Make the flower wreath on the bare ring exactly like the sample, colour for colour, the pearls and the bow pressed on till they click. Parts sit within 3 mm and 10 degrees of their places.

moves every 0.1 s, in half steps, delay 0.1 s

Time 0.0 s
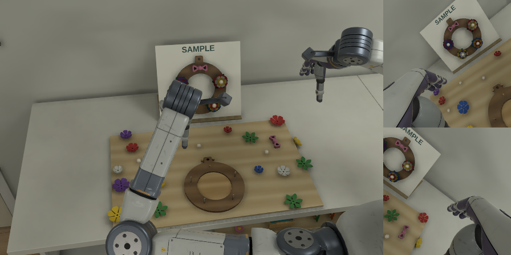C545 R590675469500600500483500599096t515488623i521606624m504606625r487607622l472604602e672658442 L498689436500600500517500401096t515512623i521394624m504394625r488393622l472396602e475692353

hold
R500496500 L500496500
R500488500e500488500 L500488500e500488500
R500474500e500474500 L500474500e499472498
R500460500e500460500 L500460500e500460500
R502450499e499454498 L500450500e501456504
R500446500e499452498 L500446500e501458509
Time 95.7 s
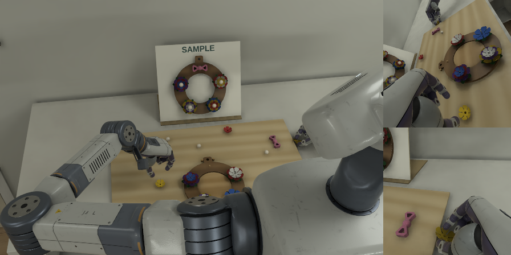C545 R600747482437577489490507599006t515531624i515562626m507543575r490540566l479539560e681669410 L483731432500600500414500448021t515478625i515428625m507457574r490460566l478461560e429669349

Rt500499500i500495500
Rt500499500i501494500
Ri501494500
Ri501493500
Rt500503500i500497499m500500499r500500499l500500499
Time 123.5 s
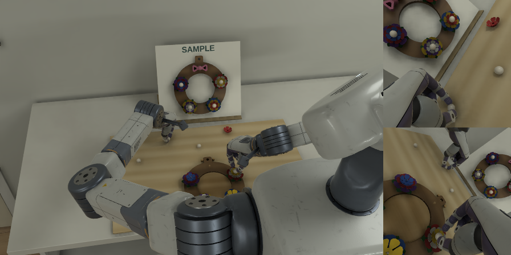C545 R541734441500600500435500576000t515536625i516558626m506543574r490540566l478539560e638667435 L486746480499600500465500406002t515466624i516442625m506455566r490459559l479459554e451686381

Rt500506500i501494500
R500502500t500503499i501496499
R500508500t500508498i501493498m500500499r500501499l501501499
R500514500t501510497i502490497m500500497r500500497l501501498
R500516500t500505498i500498499r500500497l501500497
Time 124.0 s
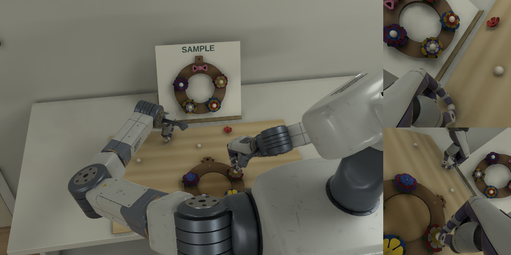C545 R541735441500600500435500576000t515540625i517551625m506543574r490540565l479539559e638668434 L486745480499600500465500406002t515466624i516442625m506455566r490459559l479459554e451686381

R500514500t501510497i501495498m500500497r500501498l500500498
R501518502t501512497i501493498m500500497r500501498l500500498
R503520501r500501498l500501498
R503524501m500500498
Rr500501498
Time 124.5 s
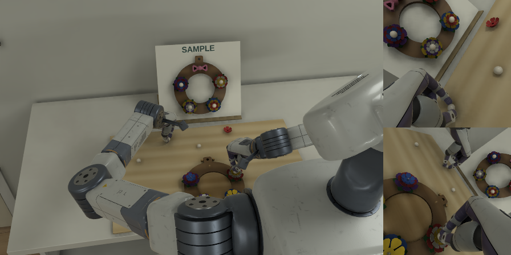C545 R541736441499600501435499576000t513543625i517550625m506543569r490541561l479540555e638669434 L486745480499600500465500406002t515466624i516442625m506455566r490459559l479459554e451686381

hold
hold
R502518503t501505499i500497499
R502510503t500501500i501500500r500500501
R502502503t500498500i500502501
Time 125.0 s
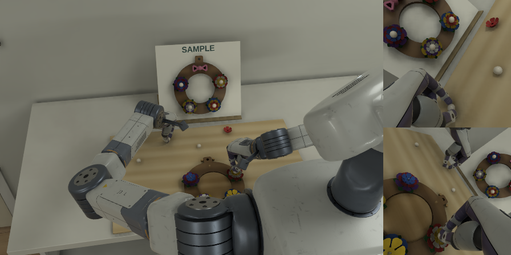C545 R541736440500600501435499576000t513543625i517550625m506543568r490542560l479540555e637668434 L486745480499600500465500406002t515466624i516442625m506455566r490459559l479459554e451686381

R502492503499502498500t500496500i499504501 L499498503
R502482503500516500500t500489499i498512500m500500502r500499501l500500501 L498482501
R503476505500530500500t501481498i497525499m500500504r500499503l500500502 L501462497
R510480510500538500500t502485499i499516499m500500505r500498503 L507444483
R518486519500540500500t501492500i499508500m500500502r500499503l500500502 L517440461
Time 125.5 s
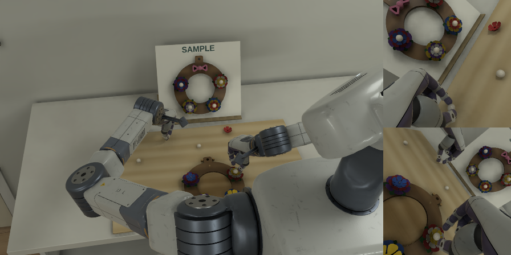C545 R542732442500600500449500586016t514526624i515570625m506543572r490540563l478540557e636668435 L487739479499600500465500406002t515466624i516442625m506455566r490459559l479459554e449684380

R525492526500542500500i500499500m500500502r500500502 L526448436
R528496529500542500500l500500501 L536462419499498498500
R529498531500542500500r500500501l500500501 L539476409
R529498531500540500500 L541486408
R529498531500540500500 L542496405
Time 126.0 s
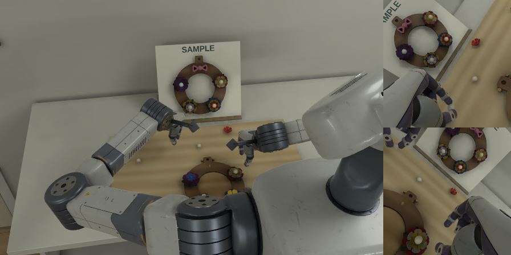C545 R549731449499600500483500599017t514524625i515570625m507543574r490540565l478540558e636670434 L495730459499600501466500406002t515466624i516442625m506455566r490459559l479459554e440681368

R530500533501540497500l501499501 L543502407e478494454
R531500530501540497500 L539508409
R531500530500540500500 L538514415
R529500531500540500500 L531520430t502494498
R530500533500540500500e491492504 L523520452
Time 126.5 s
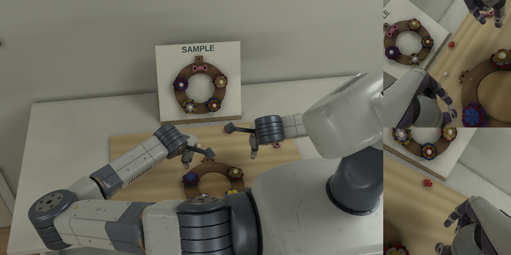C545 R556731457499600500518500598017t514524625i515570625m507543574r490540566l479539559e635671434 L505732437500600500466500406002t515466624i516442625m506455566r490459559l479459554e436681357

R529500531500540500500e486482507 L510514476
R530500533502542499500e487474509
R530502533499542498500e484476509 L500502500
R529500531499540498500e489486505
R531502530500540500500e491490504
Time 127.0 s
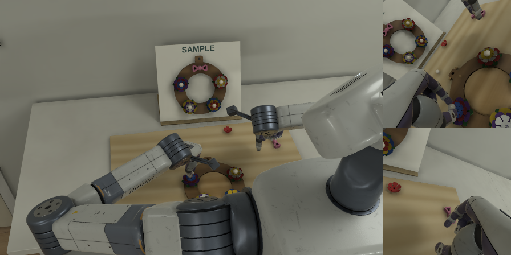C545 R564731465500600500552500586017t514524625i515570625m507543574r490540566l479539559e632667436 L506734434500600500466500406002t516465624i516442625m506455566r490459559l479459554e436682356

R531502530500540500500e489484505
R530502533500540500500e491486504
R529502531500540500500
R528504529499540498500
R528504529499540498500e483488504 Lt500495499
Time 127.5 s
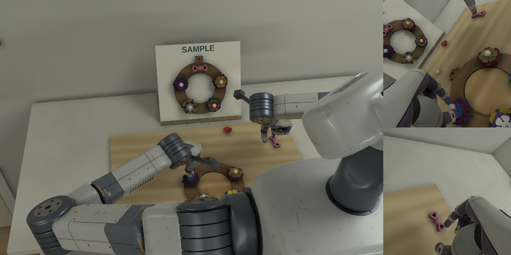C545 R572731473500600500579501562017t514524625i515570625m507543574r490540566l479539559e630665436 L506734434500600500466500406002t516465624i516442625m506455566r490459559l479459554e436682356

R527504528500540500500e482486505
R524504525502540499500e482494503
R521506520500540500500e478494503
R517508517500538500500e480492502
R513508515500524500500
